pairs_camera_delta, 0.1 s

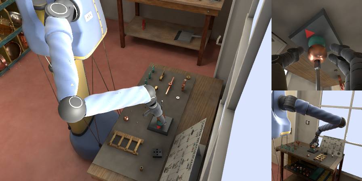R 156 176 1662, 31 52 80, -48 -64 60, 66, tips 0 -45 177, 15 43 178, -15 43 178. Base. Camera 1413, -3 -70 -72

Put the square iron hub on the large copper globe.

position x=-31 y=-2 z=-25 rotation rx=+0.1 ry=+0.1 rz=-0.1 grip=+4 thumb thumb_x=+0 thumb_y=-2 thumb_z=+0 index index_x=+0 index_y=+2 index_z=+0 middle middle_x=+0 middle_y=+3 middle_z=+0 | base forward=+0 left=+0 turn_left=+0.0
